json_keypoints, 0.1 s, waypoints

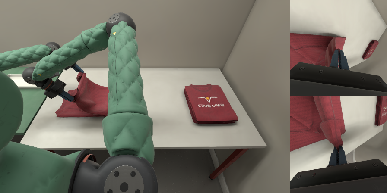R 587 134 985, 0 -60 -80, 4 -80 60, 4. L 846 144 984, 0 -59 -81, 4 -80 59, 4. Base. Camera -12 -269 1625, 70 -3 -72, -1 -100 2
{"right": {"points": [587.1, 205.1, 1080.9, 587.0, 143.0, 977.5, 588.0, 124.0, 991.6]}, "left": {"points": [845.2, 215.1, 1080.8, 846.3, 134.2, 991.4, 845.2, 153.8, 977.0]}, "base": [0.0, 0.0, 0.000]}

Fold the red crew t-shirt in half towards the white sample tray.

{"right": {"points": [583.8, 263.3, 1020.6, 584.3, 190.0, 925.1, 585.1, 175.2, 938.5]}, "left": {"points": [841.9, 273.7, 1019.9, 843.1, 185.8, 937.5, 842.2, 200.7, 924.1]}, "base": [0.1, -0.5, 0.000]}
